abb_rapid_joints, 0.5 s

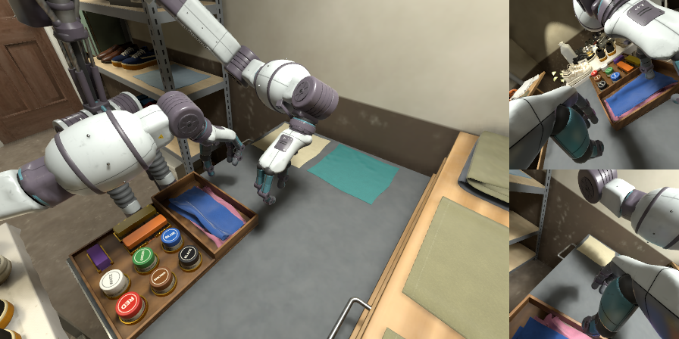R joints 35 35 -59 120 49 -65 -13, 411 48 131, -1 -1 -100, 21 98 -1, 62, tips 21 17 153, 30 99 155, 6 99 154. L joints 44 25 -43 89 74 -82 -63, 604 24 139, 1 -1 -100, 20 98 -1, 37, tips 21 -30 153, 30 -87 155, 6 -87 154. Torso joints 562. Base. Camera 804 -412 606, -39 66 -64, 87 50 -2
T_ROB_R: MoveAbsJ [34.6,34.7,-59.0,120.1,49.1,-65.3,-13.4], vmax, fine, tool0;
T_ROB_R: g_MoveTo 61.7;
T_ROB_R: Set_thumb [21.3,16.9,153.1];
T_ROB_R: Set_index [29.8,99.1,154.6];
T_ROB_R: Set_middle [5.8,98.9,154.0];
T_ROB_L: MoveAbsJ [43.7,24.8,-43.1,89.0,73.7,-82.0,-62.7], vmax, fine, tool0;
T_ROB_L: g_MoveTo 37.0;
T_ROB_L: Set_thumb [21.0,-29.7,153.1];
T_ROB_L: Set_index [29.8,-86.9,154.6];
T_ROB_L: Set_middle [5.7,-87.3,154.2];
Set_torso [561.5];
Set_base [0.0,0.0,0.0];

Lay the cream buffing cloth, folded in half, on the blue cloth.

T_ROB_R: MoveAbsJ [35.0,32.6,-59.6,119.0,47.9,-65.8,-12.7], vmax, fine, tool0;
T_ROB_R: g_MoveTo 59.9;
T_ROB_R: Set_thumb [21.3,17.9,153.1];
T_ROB_R: Set_index [29.8,98.0,154.6];
T_ROB_R: Set_middle [5.8,97.9,154.0];
T_ROB_L: MoveAbsJ [43.5,25.6,-42.6,89.2,74.0,-81.8,-63.6], vmax, fine, tool0;
T_ROB_L: g_MoveTo 51.2;
T_ROB_L: Set_thumb [21.0,-20.9,153.1];
T_ROB_L: Set_index [29.8,-95.7,154.6];
T_ROB_L: Set_middle [5.7,-95.1,154.2];
Set_base [0.0,0.1,0.0];
